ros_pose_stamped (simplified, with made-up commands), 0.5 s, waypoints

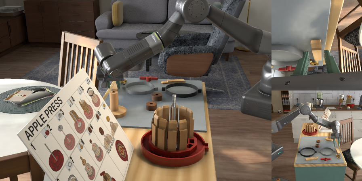R 653 370 48, 31 -53 -79, 86 51 0, 33. Base. Camera -258 1418 561, 56 -74 -36, -80 -60 -1
pose: {position: {x: 0.6533, y: 0.3697, z: 0.0480}, orientation: {x: 0.470, y: 0.820, z: -0.163, w: 0.283}}
gripper: {position: 0.0328}
base: {forward: 0.0000, left: 0.0000, turn_left: 0.000}

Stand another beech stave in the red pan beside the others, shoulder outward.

pose: {position: {x: 0.6556, y: 0.3647, z: 0.0259}, orientation: {x: 0.470, y: 0.820, z: -0.163, w: 0.283}}
base: {forward: 0.0000, left: -0.0002, turn_left: 0.000}
